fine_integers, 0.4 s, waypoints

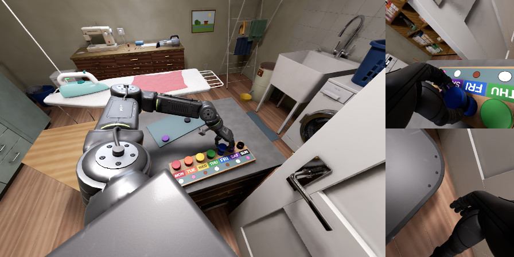R 42 -260 356, -49 -8 -87, 87 -2 -49, 81, tips 13 -10 103, 18 89 104, 3 90 105, -11 90 102, -24 88 86. L 446 229 862, 0 0 -100, -45 89 0, 34, tips 13 -16 104, 20 -63 105, 5 -62 105, -9 -36 47, -18 -35 43. Base. Head 48 47. Camera 105 60 1363, 46 51 -73, 74 -67 0
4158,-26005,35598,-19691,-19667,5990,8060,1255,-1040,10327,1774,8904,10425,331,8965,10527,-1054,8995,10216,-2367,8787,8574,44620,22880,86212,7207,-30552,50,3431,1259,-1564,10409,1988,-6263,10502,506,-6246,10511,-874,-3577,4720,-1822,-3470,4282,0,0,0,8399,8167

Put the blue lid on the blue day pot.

4143,-25995,35605,-19692,-19667,5985,8060,1252,-1034,10330,1776,8898,10428,330,8961,10528,-1056,8989,10218,-2368,8783,8577,44631,22947,83979,7213,-30556,41,1966,1371,-3277,10023,1880,-5303,10321,502,-5386,10242,-796,-3510,4779,-1766,-3372,4367,-37,16,1,8392,8165
